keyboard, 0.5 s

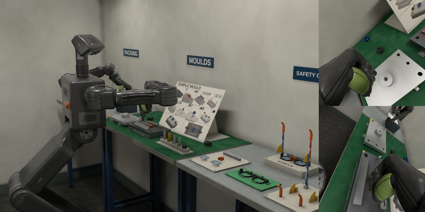R -92 510 2102, -1 100 -1, -32 0 95, 0, tips 21 44 80, 17 47 124, 6 44 75, -10 40 66, -22 39 60. L -214 460 2397, -2 100 -8, -94 -5 -35, 0, tips 22 -45 80, 17 -48 125, 6 -44 75, -10 -40 66, -22 -38 59. Base. Camera 600, 0 20 98, 100 1 0

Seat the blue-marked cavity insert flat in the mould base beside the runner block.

R> d11 r8 s17 e28 j7 L> d9 f9 s32 k8 q17 j4
